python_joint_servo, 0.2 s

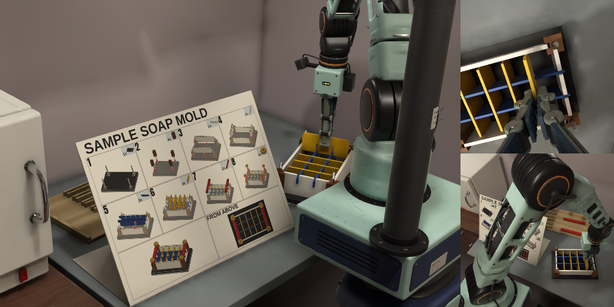R joints 40 30 1 115 -1 35 -61, 369 -280 100, 0 -1 -100, 38 -92 1, 3. Torso joints 427. Base. Camera -543 996 796, 62 -65 -43, -71 -70 3
arm.servo_j([0.701, 0.518, 0.018, 2.011, -0.025, 0.605, -1.057])
arm.gripper.move(0.003)
torso.move(0.427)
base.move(0.000, 0.000, 0.000)

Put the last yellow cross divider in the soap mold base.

arm.servo_j([0.701, 0.531, 0.017, 2.013, -0.026, 0.590, -1.057])
arm.gripper.move(0.000)
